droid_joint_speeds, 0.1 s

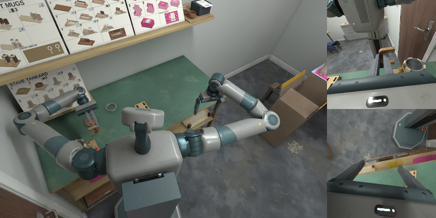R joints 46 89 -20 136 -71 108 -131, 336 -448 296, 0 0 -100, 0 100 0, 128. L joints 84 49 -98 95 149 -106 70, 397 238 230, -88 -33 -34, -35 94 0, 13. Torso joints 755. Base. Camera -304 41 1226, 59 -19 -78, -24 -97 6

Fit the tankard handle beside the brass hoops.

[0.00, -0.01, 0.00, 0.00, 0.00, 0.01, 0.00, 0.00, -0.28, -0.09, -0.04, -0.16, -0.24, 0.09, -0.22, 1.00, 0.000, 0.000, 0.000, 0.00]
